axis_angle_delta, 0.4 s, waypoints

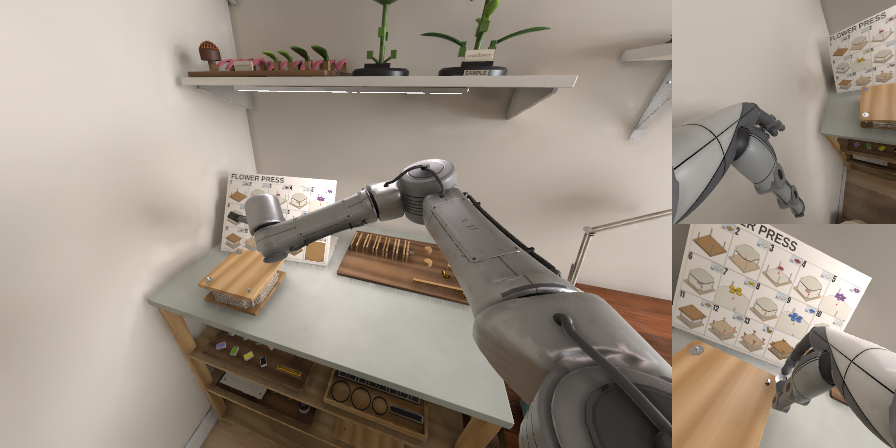R 735 -146 111, 15 14 -98, 69 -72 0, 3, tips 17 38 123, 18 65 124, 7 48 70, -11 46 62. L 604 303 378, 0 0 -100, -100 0 0, 104, tips 9 10 133, 25 -112 135, 6 -113 135, -11 -113 131. Base. Head -27 30. Camera 137 -39 555, 77 -39 -51, -45 -89 0

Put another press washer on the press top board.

right position: 0.2 0.6 0.0; rotation: 0.23 -0.53 0.81 1.1; gripper: 0.0; thumb: 0.1 0.4 -0.2; index: 0.1 -0.4 -0.2; middle: 0.0 0.0 0.1; ring: 0.0 0.0 0.1
left position: 0.0 0.0 0.1
base: 0.0 0.0 0.0
